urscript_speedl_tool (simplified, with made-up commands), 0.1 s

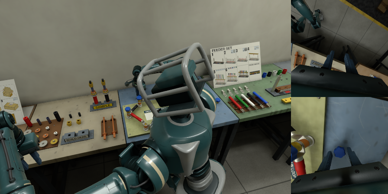R -86 789 1020, 0 100 0, -58 0 81, 47. L -441 555 347, 1 100 0, -90 1 -43, 33. Base. Camera 822, -3 62 79, 100 6 0

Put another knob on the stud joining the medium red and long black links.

right: speedl(in_tool([0.000, 0.000, 0.000, 0.00, 0.00, 0.00]), a=5)
right: rq_move(203)
left: speedl(in_tool([0.000, 0.000, 0.000, 0.00, 0.00, 0.00]), a=5)
left: rq_move(179)
set_base([0.000, 0.000, 0.00])
